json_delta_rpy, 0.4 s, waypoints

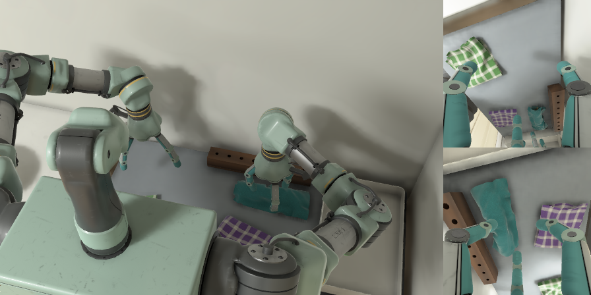R 502 -178 95, -4 -3 -100, -74 67 1, 75, tips 0 -46 146, 39 23 147, -39 23 147. L 528 148 131, 0 -10 -100, 97 23 -2, 142, tips 0 81 147, 70 -40 146, -70 -40 147. Camera -302 -239 1205, 63 15 -76, 24 -97 0

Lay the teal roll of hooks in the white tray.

{"right": {"position": {"x": 41.6, "y": 5.0, "z": -16.8}, "rotation": {"roll": 1.4, "pitch": -2.2, "yaw": -16.5}, "grip": 0.45, "thumb": {"thumb_x": 0.0, "thumb_y": 4.4, "thumb_z": 0.0}, "index": {"index_x": -4.4, "index_y": -2.2, "index_z": -0.5}, "middle": {"middle_x": 4.5, "middle_y": -2.7, "middle_z": -0.2}}, "left": {"position": {"x": 30.3, "y": 42.4, "z": -8.7}, "rotation": {"roll": -2.3, "pitch": -0.4, "yaw": -0.8}, "index": {"index_x": -0.4, "index_y": 0.5, "index_z": 0.1}, "middle": {"middle_x": 0.0, "middle_y": 0.1, "middle_z": 0.1}}}
